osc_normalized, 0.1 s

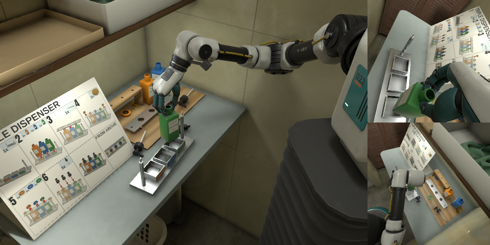R 442 -362 177, -2 1 -100, 84 55 -2, 16, tips 14 33 124, 23 66 125, 6 62 125, -10 43 56, -22 42 51. Base. Camera 467 482 808, -7 -77 -63, -100 9 0

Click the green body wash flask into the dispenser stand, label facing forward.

[-0.016, 0.009, -0.003, -0.007, 0.000, 0.062, 0.98, 0.000, 0.000, 0.000, 0.000, 0.000, 0.000, 0.000, 0.000, 0.000, 0.000, 0.000, 0.000, 0.000, 0.000, 0.000, 0.000, 0.000, 0.000]
